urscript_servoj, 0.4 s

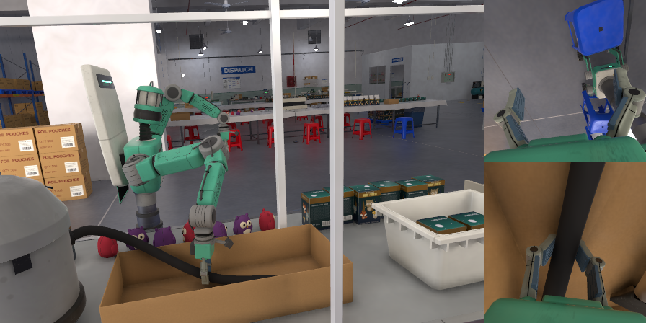R joints 107 17 -67 100 77 -56 -96, 266 -725 29, -4 -7 -100, -26 -96 7, 25. L joints 158 2 -2 103 -1 -54 -2, 481 316 254, 0 0 -100, 0 -100 0, 116. Torso joints 218. Base. Camera 247 -1736 646, 16 96 -22, 98 -18 -6
servoj([1.8604, 0.3003, -1.1728, 1.7480, 1.3406, -0.9854, -1.6674]) # right
rq_move(199) # right
servoj([2.7511, 0.0399, -0.0402, 1.8038, -0.0253, -0.9448, -0.0377]) # left
rq_move(0) # left
set_torso([0.218])
set_base([0.000, 0.000, 0.0000])

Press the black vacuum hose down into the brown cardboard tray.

servoj([1.8621, 0.2878, -1.1848, 1.7320, 1.2979, -1.0132, -1.6338]) # right
rq_move(255) # right
servoj([2.7509, 0.0390, -0.0398, 1.8029, -0.0250, -0.9460, -0.0371]) # left
set_base([0.000, 0.000, -0.0001])
